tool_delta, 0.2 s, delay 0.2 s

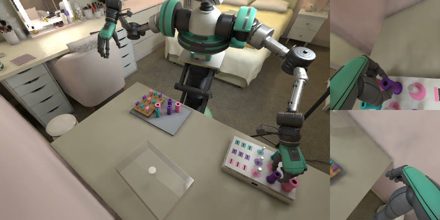R -291 413 838, 0 100 0, -42 0 -91, 96, tips 15 -12 123, 21 106 124, 4 106 125, -13 107 122, -28 104 102. L 417 620 242, 3 100 -3, -6 3 100, 11, tips 14 -29 124, 15 -66 125, 6 -45 63, -11 -43 56, -22 -42 51. Base. Camera 719, -1 73 69, 100 2 0

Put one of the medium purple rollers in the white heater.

R500500500 L503502477500500500505t501503500i500497500m500501500r500500500l501501501 B500500500
